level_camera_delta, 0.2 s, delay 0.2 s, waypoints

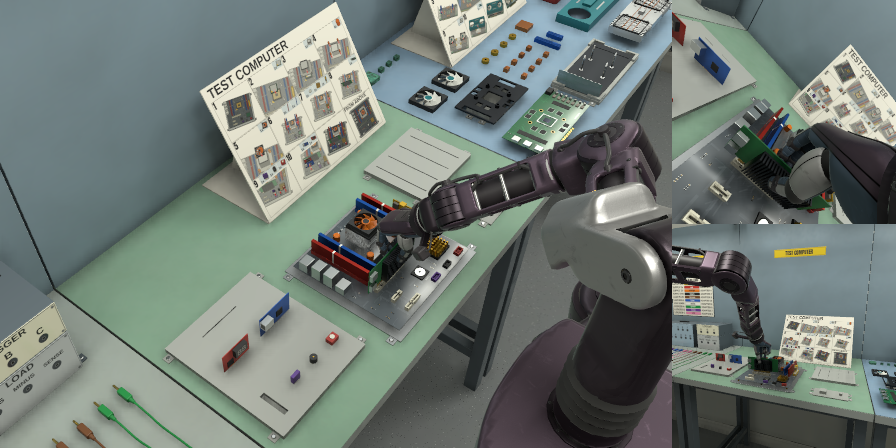R 111 965 859, 4 100 5, -79 0 61, 9, tips 14 28 104, 21 50 105, 6 50 105, -8 36 47, -18 35 43. Base. Camera 1043, 0 72 70, 100 0 0

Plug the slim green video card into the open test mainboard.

R500506500500500500491t503521492i497488495m499490495r500500500l501499501 B500500500
